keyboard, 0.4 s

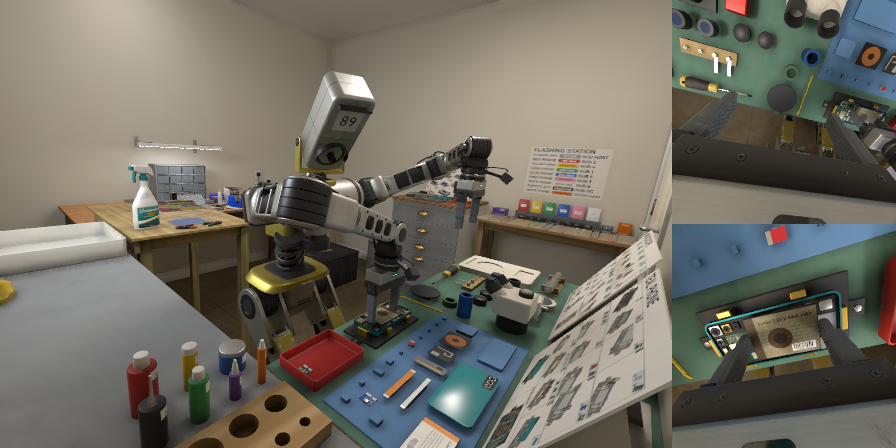R 142 386 733, 0 100 0, -70 0 -71, 83. L 391 172 897, 0 100 0, -65 0 -76, 110. Base. Camera 430, 1 22 98, 100 -6 0

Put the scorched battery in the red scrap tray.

R> a21 r7 s21 x2
